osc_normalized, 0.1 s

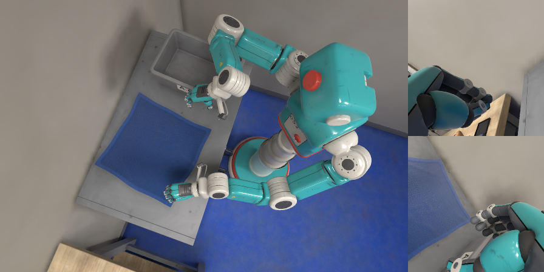R 329 -171 285, 4 6 -100, 82 -57 0, 41, tips 10 5 82, 13 56 83, 3 56 82, -8 57 80, -18 58 72. L 517 -9 160, 58 -20 -79, -75 25 -62, 0, tips 9 -30 81, 15 -32 83, 2 -32 83, -8 -32 80, -19 -34 72. Camera 439 87 1033, -11 -23 -97, -90 44 0

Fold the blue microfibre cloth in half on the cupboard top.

[0.000, -0.001, -0.056, 0.000, 0.000, 0.000, -0.29, 0.000, 0.000, 0.000, 0.000, 0.000, 0.000, 0.000, 0.000, 0.000, 0.000, 0.000, 0.000, 0.000, 0.000, 0.000, 0.000, -0.002, -0.055, 0.000, 0.000, 0.000, 1.00, 0.000, 0.000, 0.000, 0.000, 0.000, 0.000, 0.000, 0.000, 0.000, 0.000, 0.000, 0.000, 0.000, 0.000, 0.000]
